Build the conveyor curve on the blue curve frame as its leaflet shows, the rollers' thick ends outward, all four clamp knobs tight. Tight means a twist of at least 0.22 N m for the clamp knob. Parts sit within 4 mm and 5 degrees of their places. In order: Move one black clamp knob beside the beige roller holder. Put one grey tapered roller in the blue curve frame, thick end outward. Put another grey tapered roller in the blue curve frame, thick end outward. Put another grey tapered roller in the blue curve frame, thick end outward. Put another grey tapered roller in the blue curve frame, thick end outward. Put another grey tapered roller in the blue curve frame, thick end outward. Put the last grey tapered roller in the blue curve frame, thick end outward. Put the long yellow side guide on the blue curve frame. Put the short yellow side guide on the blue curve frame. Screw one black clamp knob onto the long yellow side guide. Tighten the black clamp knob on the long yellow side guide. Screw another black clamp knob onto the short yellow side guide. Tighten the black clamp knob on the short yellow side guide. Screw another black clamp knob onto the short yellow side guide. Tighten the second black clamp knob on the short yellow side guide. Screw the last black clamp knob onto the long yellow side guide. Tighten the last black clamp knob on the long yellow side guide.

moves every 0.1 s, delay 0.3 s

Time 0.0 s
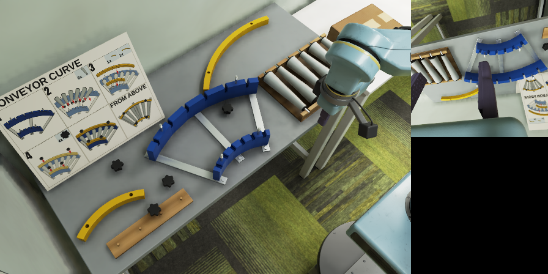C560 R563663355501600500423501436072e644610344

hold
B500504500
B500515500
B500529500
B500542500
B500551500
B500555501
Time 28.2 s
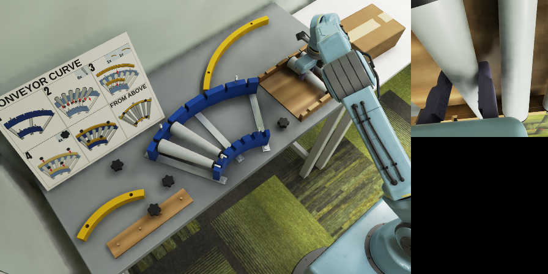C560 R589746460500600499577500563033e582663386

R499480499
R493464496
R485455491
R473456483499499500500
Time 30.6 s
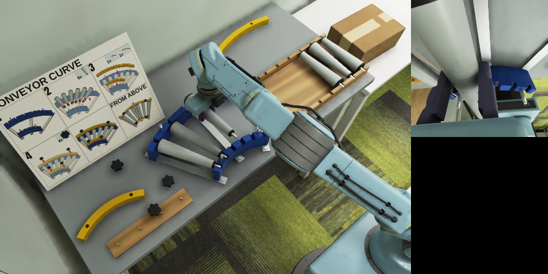C560 R503725402505600496571500570033e548657339

hold
R500507500
R500514500
R500518500
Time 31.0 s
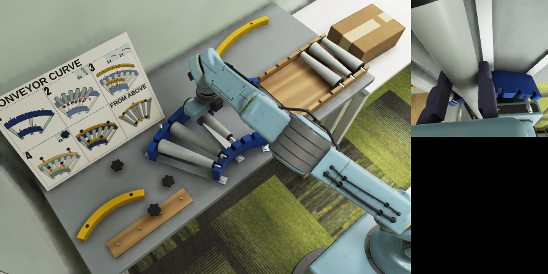C560 R503728401505600496571500570033e547658339

R500518500
R500518500
R500516500
R501509500
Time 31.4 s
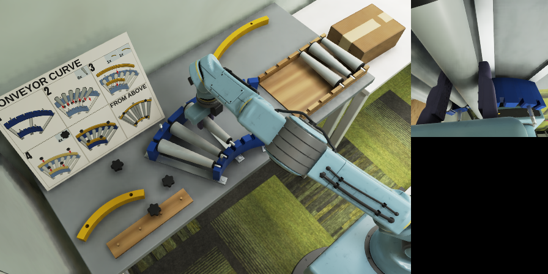C560 R503733401505600495571500570033e546660339

hold
R500499500
hold
R500500500500500500510
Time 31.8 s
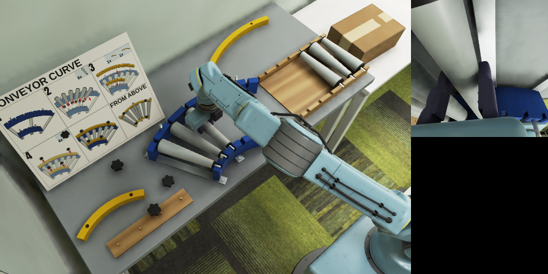C560 R503740401505600495571500571033e545663340

R500500500500500500508
hold
hold
R500498500
R500491501
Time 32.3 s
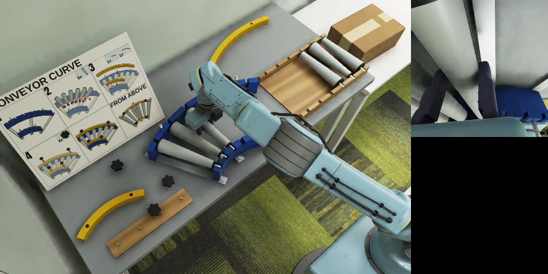C560 R503740402505600496571500571041e545663340

R503482503
R513474509
R525472516500501500500
R539482523
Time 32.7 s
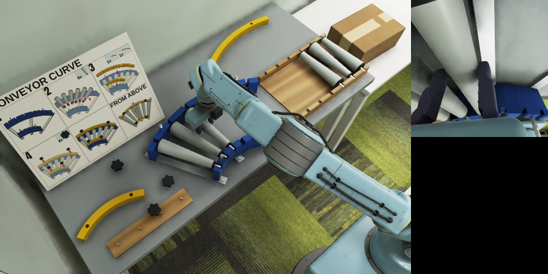C560 R503737402504600496571500571041e545663340

R548494528501501501500
R552501531501502501500
R552503531
R552504531500501500500
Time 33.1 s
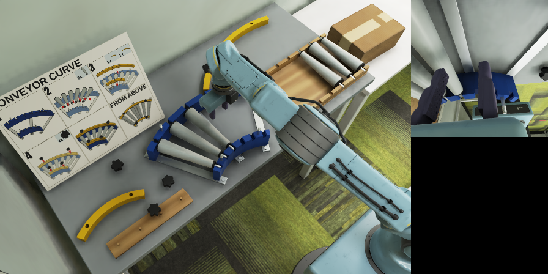C560 R513728408504600496571500570041e551655343

R552505531501502500500e521493525
R552505531e522495526
R553504532501501500500e521498526
R552504531500502501500
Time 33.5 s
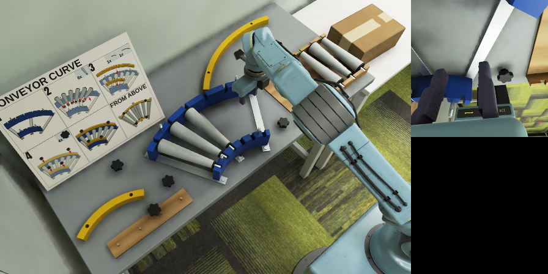C560 R539729424503600496573500568041e559650352

R552505530
R553505531501501500500
R551504531501501500500
R552504531501502500500
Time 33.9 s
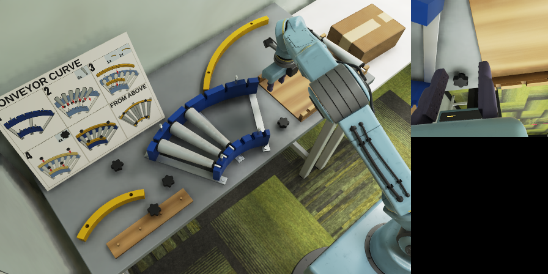C560 R562731439502600497575501566041e568649364

R553505531501502501500
R549505529
R546504527501501500500
R535503521
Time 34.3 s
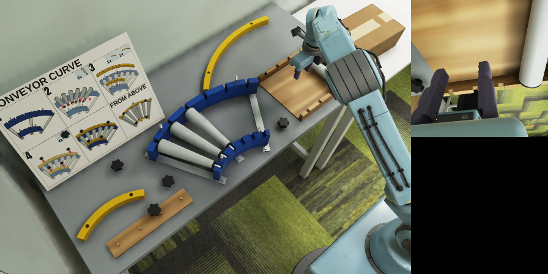C560 R582733452501600498576500565041e579652377

R522501513
R510501506
R504501502500501500500
R500500500
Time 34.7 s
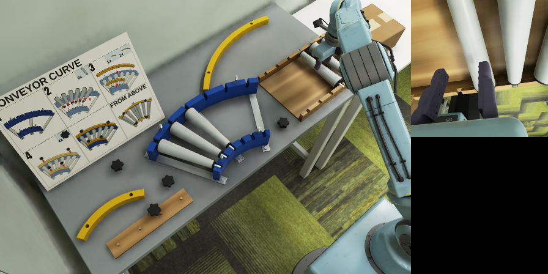C560 R602735464500600499577501564041e590657388

hold
R499501500
R499506500
R500512500
R500517500
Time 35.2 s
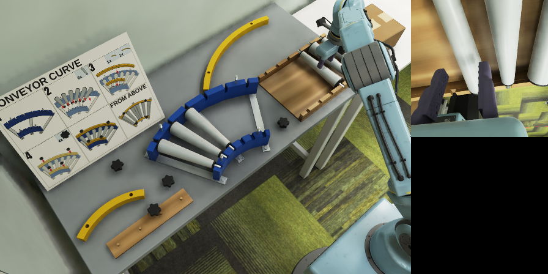C560 R604735465500600499577501563041e592658389

R500520500
R500519500
R500515500501500500460
R499508500
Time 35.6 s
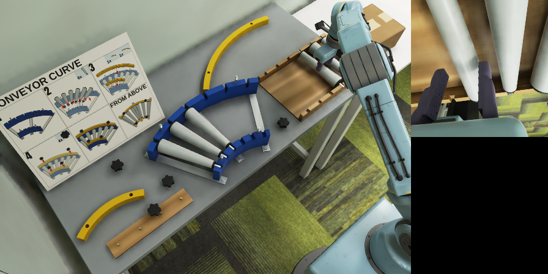C560 R604739465500600499577501563041e591660390

R498503499
hold
hold
hold
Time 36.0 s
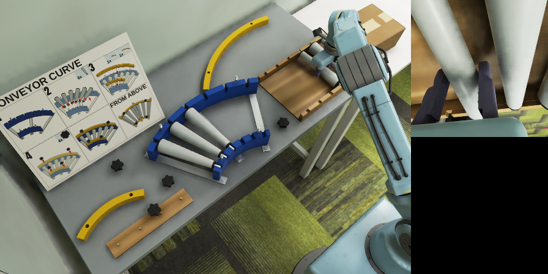C560 R604746465500600499578500563034e590663391

hold
hold
R499489499500499500500
R495479497500496500500
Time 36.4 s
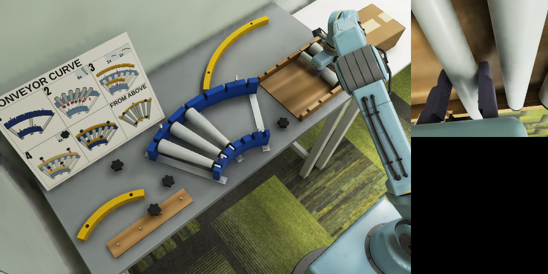C560 R603746465500600499577500563033e590663391

R482472489499484500500
R467473481499471500500
R456477474499461500500
R449482470499455500500
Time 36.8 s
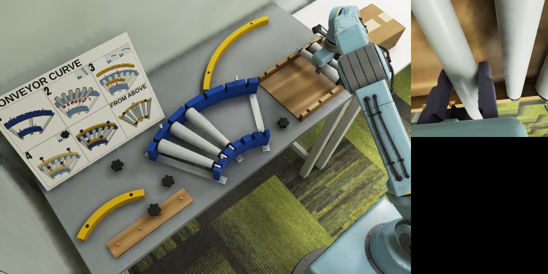C560 R602742464500600500576500565033e590660390

R446485469498452500500
R446486468498452500500
R448486469499453500500
R447486469499453500500
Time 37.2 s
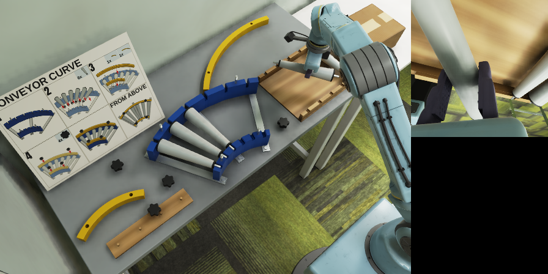C560 R582731452501600498520501598033e586649379

R447486469498453500500
R447486469498453501500
R447485469498452501500
R447486469498453501500
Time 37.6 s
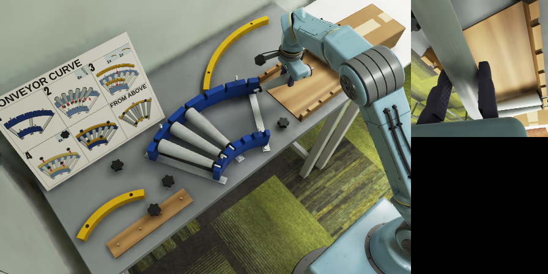C560 R559725437502600497449503586033e583641369

R447486469498453501500
R448486469498453501500
R448487469498453502500
R449492470498455502500
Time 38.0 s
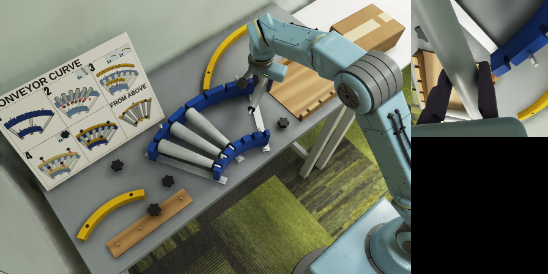C560 R535719423503600496404504529033e579639363

R458510475499463502500
R471529483499474501500
R486533492499486501500
R496526498
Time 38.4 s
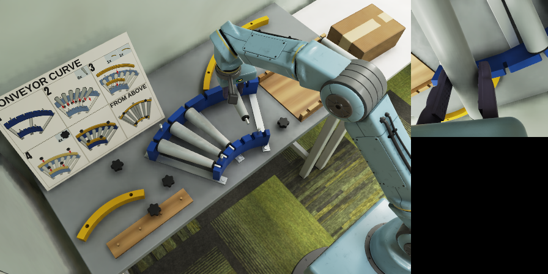C560 R513715409504600495408501461033e572642360

R501514500
hold
hold
hold
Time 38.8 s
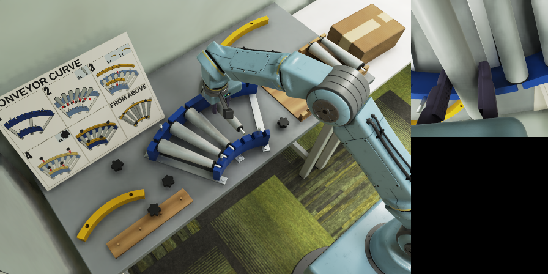C560 R508727405503600494417500444033e567648361

hold
R500507500
R500514500
R500519500
R500518500
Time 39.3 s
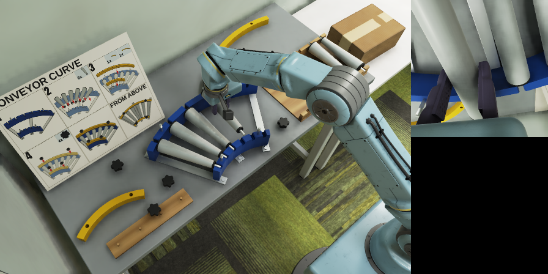C560 R508728405503600494417500445033e567649362

R500518500
R500516501
R501509500
R500502500
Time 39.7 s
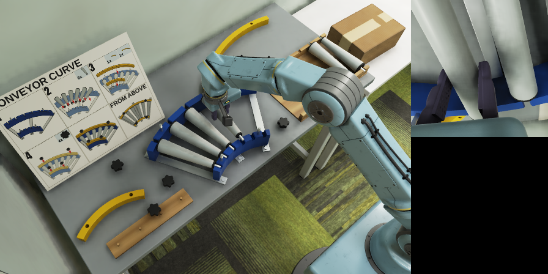C560 R508735405503600494417500445033e566651363

hold
hold
R500500500500500500510
R500500500500500500508
hold
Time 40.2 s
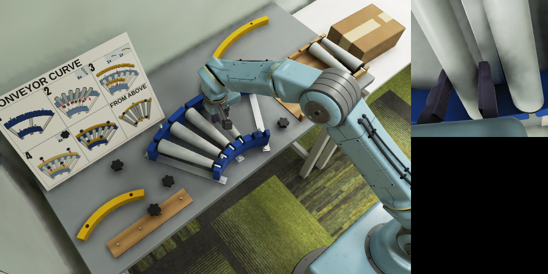C560 R508740405503600494417500445033e565653364

hold
R500499500
R499491500
R500482501
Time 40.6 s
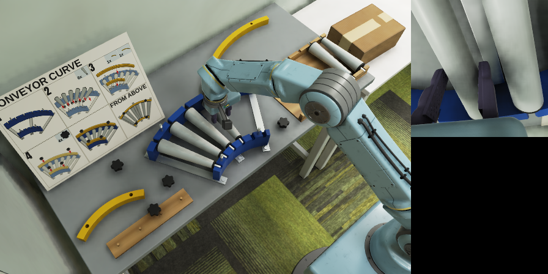C560 R508740405503600494417500445041e565653364

R510474507
R523472516500499500500
R537482525
R546494531500499500500
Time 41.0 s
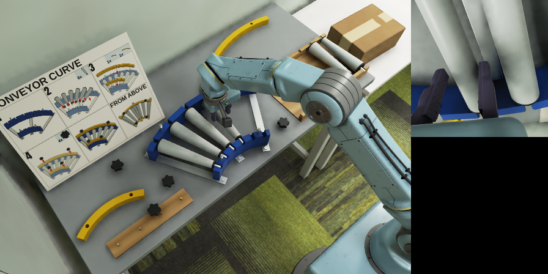C560 R507737405503600494417500445041e565652363

R550500534501498500500
R550503533
R551504534501499501500
R551504534501499501500
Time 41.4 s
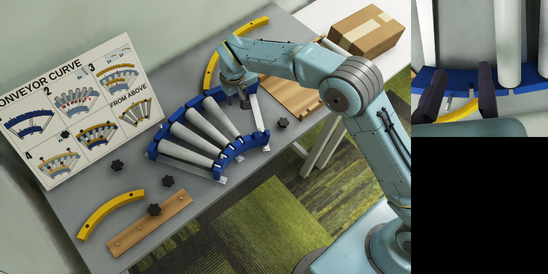C560 R522728416503600495417500444041e575645367

R550504533501498500500
R551505533501498500500
R550505533
R551504534501499500500
